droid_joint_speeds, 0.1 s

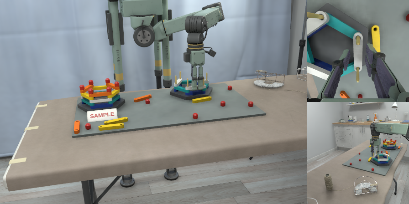R joints -79 105 86 116 75 87 -127, 634 145 71, 0 0 -100, 100 0 0, 33. Torso joints 550. Base. Camera 1828 -242 470, -92 16 -36, 18 98 -4

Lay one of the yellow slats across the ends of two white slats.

[-0.02, 0.10, -0.15, -0.05, -0.15, 0.10, 0.03, 0.72, 0.001, 0.000, 0.000, 0.00]
